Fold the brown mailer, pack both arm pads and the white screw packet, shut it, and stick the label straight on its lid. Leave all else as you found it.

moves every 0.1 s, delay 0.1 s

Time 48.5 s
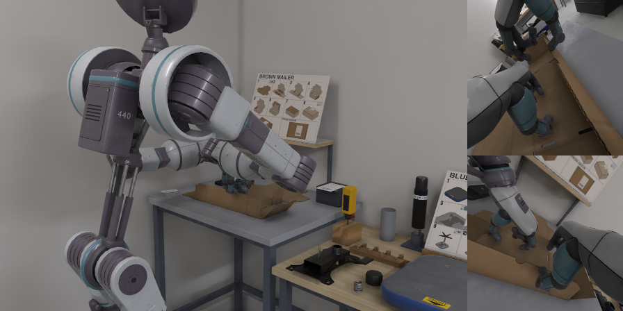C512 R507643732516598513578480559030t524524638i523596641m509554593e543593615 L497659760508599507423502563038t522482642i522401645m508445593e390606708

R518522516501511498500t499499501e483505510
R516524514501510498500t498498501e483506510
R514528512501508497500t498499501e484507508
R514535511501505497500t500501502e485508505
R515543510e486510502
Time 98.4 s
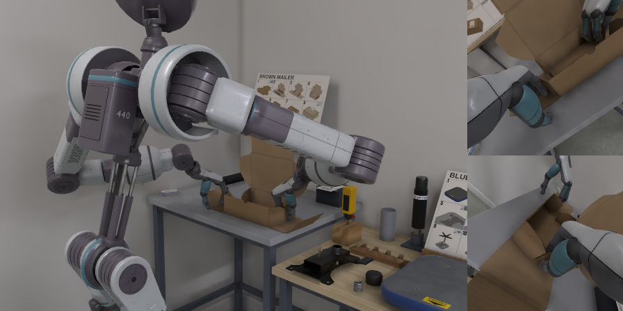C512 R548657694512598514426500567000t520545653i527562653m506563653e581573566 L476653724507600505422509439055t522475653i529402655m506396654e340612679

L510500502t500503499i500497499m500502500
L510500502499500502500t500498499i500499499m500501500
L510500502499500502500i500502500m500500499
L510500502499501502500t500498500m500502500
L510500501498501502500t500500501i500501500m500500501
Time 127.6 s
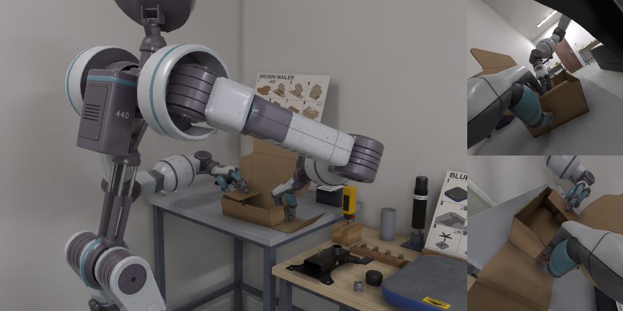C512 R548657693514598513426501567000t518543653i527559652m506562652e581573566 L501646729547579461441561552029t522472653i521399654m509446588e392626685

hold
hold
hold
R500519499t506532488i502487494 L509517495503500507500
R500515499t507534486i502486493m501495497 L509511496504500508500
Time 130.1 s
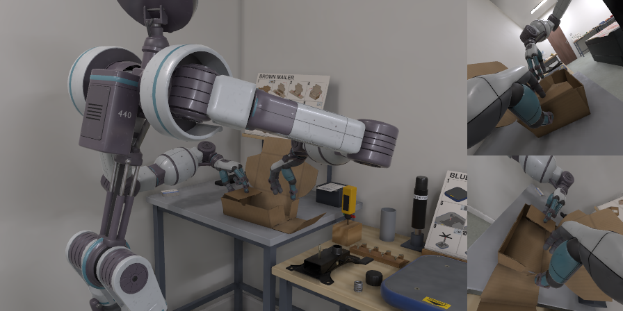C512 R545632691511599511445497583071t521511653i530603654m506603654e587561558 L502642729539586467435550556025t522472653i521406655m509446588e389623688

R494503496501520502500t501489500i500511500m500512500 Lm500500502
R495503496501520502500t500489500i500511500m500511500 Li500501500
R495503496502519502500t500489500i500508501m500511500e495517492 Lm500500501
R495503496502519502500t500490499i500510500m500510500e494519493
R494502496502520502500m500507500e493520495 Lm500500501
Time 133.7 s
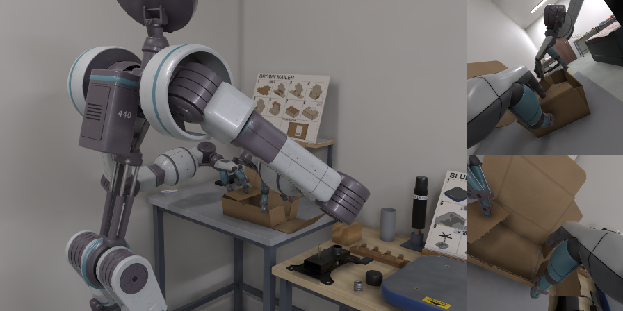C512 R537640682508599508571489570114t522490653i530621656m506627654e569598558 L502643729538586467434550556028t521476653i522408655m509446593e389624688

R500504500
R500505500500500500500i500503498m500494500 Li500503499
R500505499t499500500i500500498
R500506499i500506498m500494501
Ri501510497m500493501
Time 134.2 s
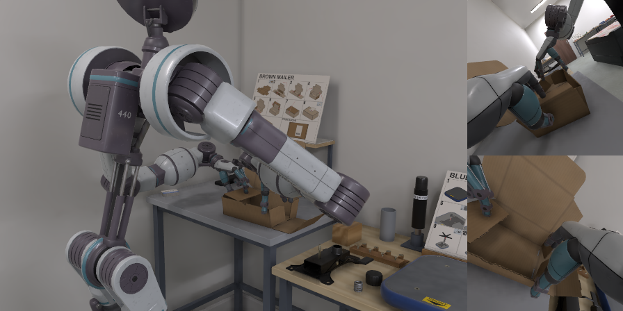C512 R537641682510599509571487570110t521490653i529618657m506623654e568598557 L502643729538586467434550556028t521476653i522408654m509446593e389624688

R499506500 Li500503500
R499505500500500501500t501500500m500495500
R499505500i500501500m500495500
Rm500495500
R500504500m500495500 Li500501500
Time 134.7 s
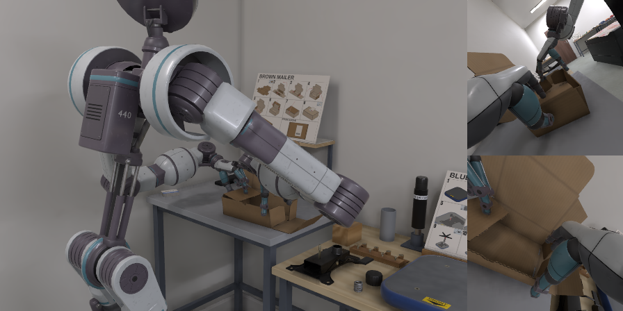C512 R537643682510599509571487569111t521490653i530628654m505614654e568599557 L502643729538586467434550556028t521476653i522409654m509446593e389624688

Rt500512502i499490502m500497500
Rt500525504i499483504m501494500 Li500500501
Rt501535503i499477503m501491500
R500500500500500500500t501529501i500482502m500491500 Li500500501
Rt501520499i500487500m500493500
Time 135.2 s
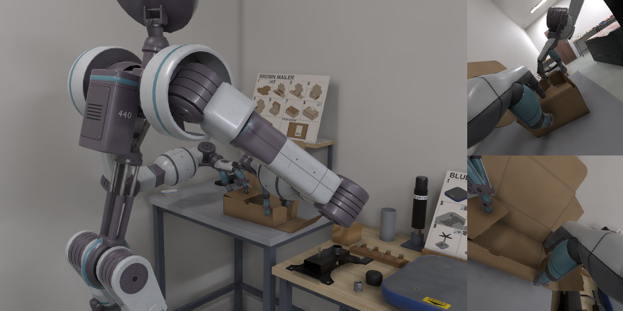C512 R537644682509599509571487569070t521516657i529608658m506605654e568600556 L502643729538586467434550556028t521476653i522408655m509446593e389624688

Rt501511498i500493499m500495500 Li500501500
Rt500504498i500498498m500495499 L500502500
Rt501502498i500497498m500491499 L500505500
Rt501521494i500479495m500469498 L500508500i500501499
Rt501517496i500482497m500471499 L500510500
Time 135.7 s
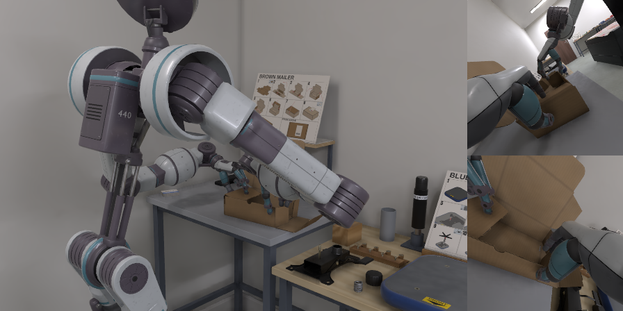C512 R537643682510599509571487569055t522524655i529597656m506601654e568599556 L502644729538586467434550556029t521476653i521407655m509446593e389624688

Rt500512497i501490498m500475499 L500510500
R500506502t501509498i501503500m501478496 L500509499i500503500
R501509504e501500504
R501510504t501509499i500504501 Li501506500
R501511504t502510499m501482496
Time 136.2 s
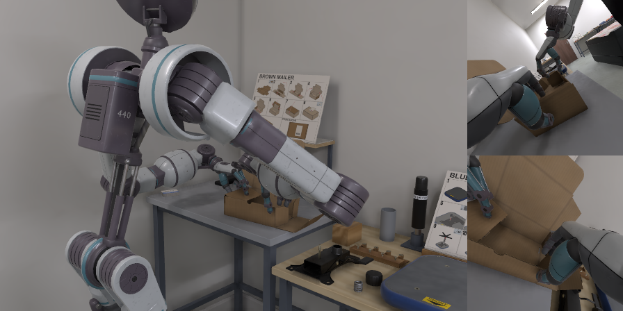C512 R537642683511599511570484570049t520520654i530585654m505595657e568599557 L502645729539586467435551556030t521476653i521404654m509446593e389624687

R501511503t502510499i500502501 Li501507500
Rt503510499i500502500 Li501508500
hold
Rt503510499 Li501509500
Li501509500
Li501510499
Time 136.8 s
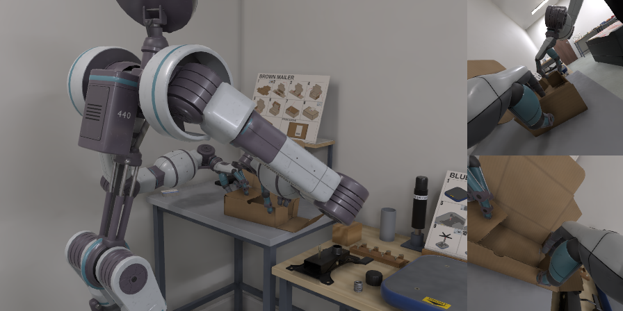C512 R537642684511599510570485570053t518517653i530589654m505592657e568599558 L502645729539586467435552556030t521476653i521405655m509446593e389624687

Ri500501500m500486498 Li501510499
R500507500t503508500i500503500m500490498
R500504500499501502500t503504500i500506500m500499498 Li501510499
R500501500499500501500t503501500i500508501m501505498
R500497500t503500500m501506498 Li501511499
R500489500t503500500i500504500m501506498
R499483499500501500500t502500500m500502500
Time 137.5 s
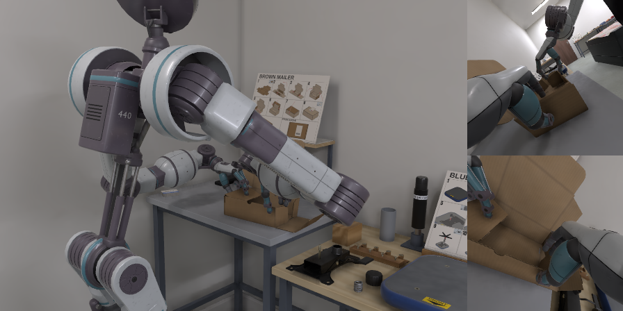C512 R537642683511599510570485570059t520518653i530597655m506596655e568599558 L502645729539586467435552556029t521476653i521406654m509446593e389624687

R499481498e504492502
R499482498500498500500t500503500i500498500m500499500e507490500
R504489502499487500500t500507500i500494500m500495500e513483491
R509500506498475499500t500510500i500491500m500492500e518478481 Li501511499
R513502508498469498500t500511500i500489500m500490500e520472478
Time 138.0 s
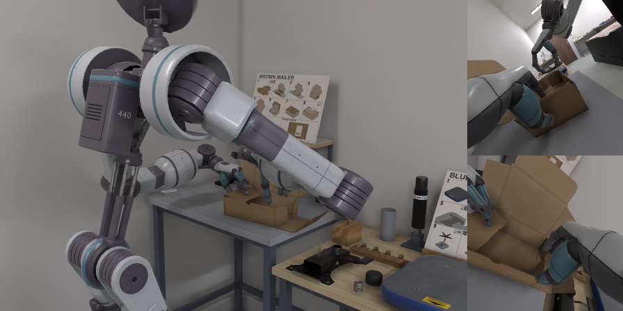C512 R537633683511599510565485575057t522520653i530596655m506597654e572594558 L502645729539586467435551556029t521476653i522407654m509446593e390624687

R512503507498468499500t500511500i500489500m500489500e519471479
R512502508498468499500t499508500i500495500m500494500e518469483 Li501510500
R512503508498468499500t499503500i500495500m500495500e517467489
R512503508498468499500t500499500i500499500m500499500e516465495
R512503508498468500500t501505498i500495499m500497499e515464501
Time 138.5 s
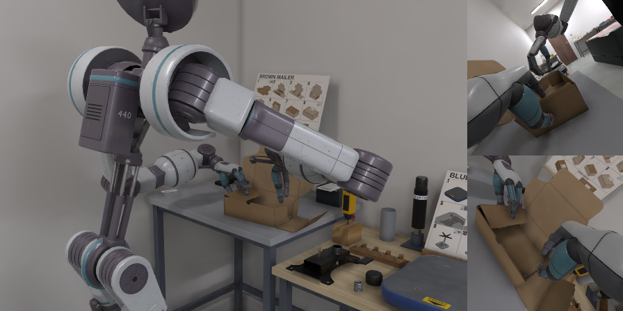C512 R543634686509599511514488598031t521533654i530584655m506585655e581578550 L502645729539586467435551556028t521476653i522408655m509446593e390624687

R513503508499470500500t500501500i500499500m500498500e514465507
R512503508499471500500t500504499i500497499e511468512
R511503507498472500500t500507499i500495499m500498499e507474516 Li501510498
R511501508498473500500t500500501i500501500m500499500
R511502508498473499500t500498501
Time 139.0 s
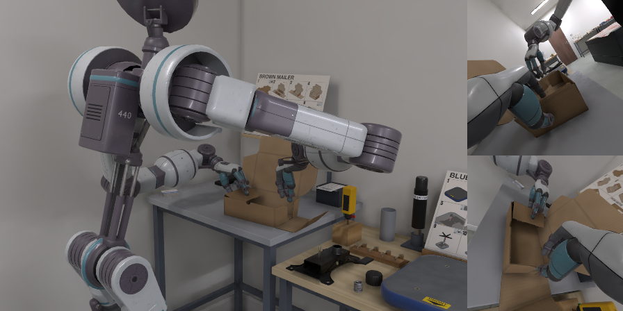C512 R548635690505599512461491592023t522537652i530579654m506582654e587562554 L502645729539586467435551556028t521476653i522408655m509446593e390624687

R512503508498472499500
R512502509497470499500
R511503510497469499500
R509502509498472499500 L499507501
R505502505498484500500
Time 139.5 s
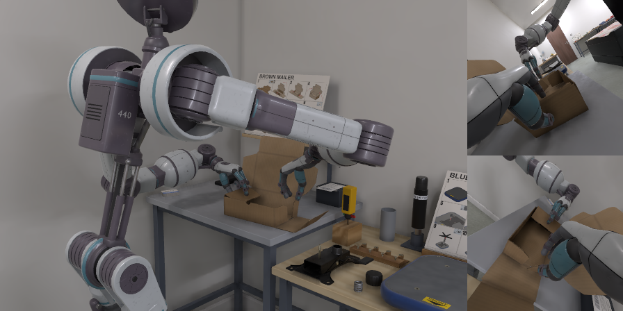C512 R554635694501599511420494560026t521535653i530581654m506581654e585562567 L502645729539586467435551556028t521476653i522408654m509446593e390624687

hold
R500502501499499500500
hold
hold
hold
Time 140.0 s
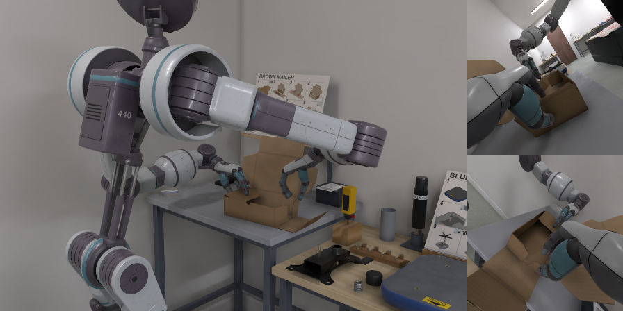C512 R555635695500599510412495548026t521535653i530581654m506581654e583564572 L502645729539586467435551556029t521476653i522408654m509446593e390624687

hold
R501501500
R501502501
hold
R500501501
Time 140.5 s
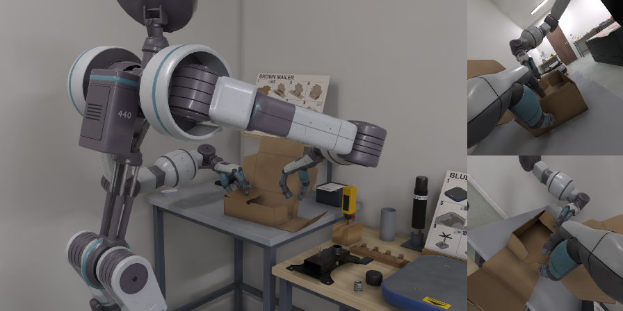C512 R555636695500600510412495548026t521535653i530581654m506581654e583564572 L502645729539586467435551556029t521476653i522408654m509446593e390624687

hold
R501501501
R500511502500501499500
R499525503e496509504
R498535504e494514506
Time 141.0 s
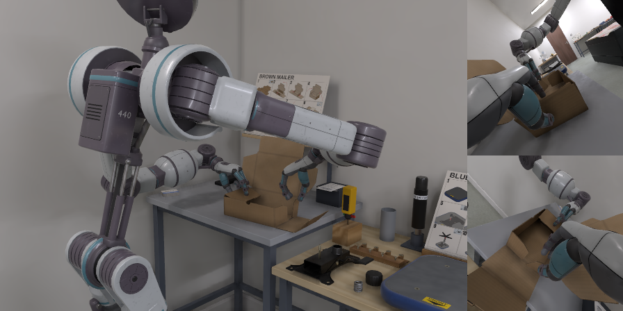C512 R555638695501600510413496549026t521535653i530581654m506581654e583564572 L502645729539586467435551556029t521476653i522408654m509446593e390624687

R500535505500501500500e493515507
R500525503
R500510502
Li501510499
R500501500t500502500m500499500
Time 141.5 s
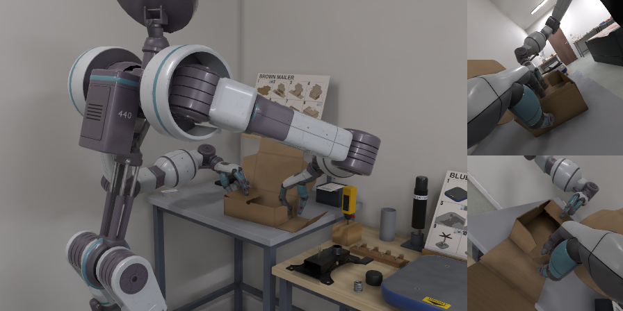C512 R555650697501600510413496549026t521535653i530581654m506581654e580570575 L502645729539586467435551556028t521476653i522408654m509446593e390624687

Rt500505500i500497500m500496500 Li501510500
Rt500506500i500496500m500495500
Rt500506500m500495500
Rt500505500i500496500m500495500
Rt500505500i500496500m500495500
